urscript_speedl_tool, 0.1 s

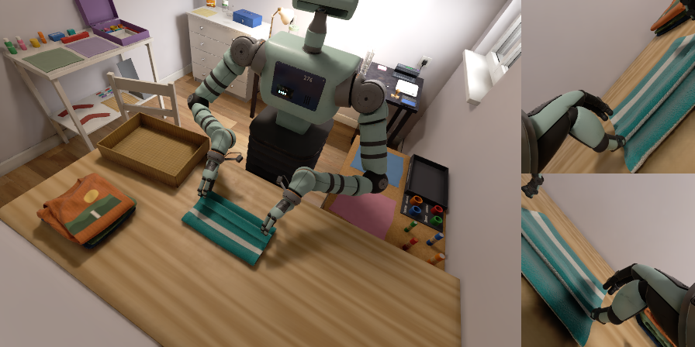R -105 735 534, -13 92 -36, -33 -38 -86, 37, tips 12 15 105, 18 64 106, 3 64 106. L 117 735 404, -23 93 -30, 55 38 74, 38, tips 12 -14 105, 18 -65 105, 3 -65 105. Base. Camera 794, 9 75 66, 99 -12 0

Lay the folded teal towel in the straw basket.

speedl(in_tool([0.000, 0.000, 0.000, 0.00, 0.00, 0.00]), a=5) # right
rq_move(68) # right
set_thumb([0.000, -0.011, 0.000]) # right
set_index([0.000, 0.012, 0.000]) # right
set_middle([0.000, 0.012, 0.000]) # right
speedl(in_tool([0.000, 0.000, 0.000, 0.00, 0.00, 0.00]), a=5) # left
rq_move(66) # left
set_thumb([0.000, 0.000, 0.000]) # left
set_index([0.000, 0.000, 0.000]) # left
set_middle([0.000, 0.000, 0.000]) # left
set_base([0.000, 0.000, 0.00])
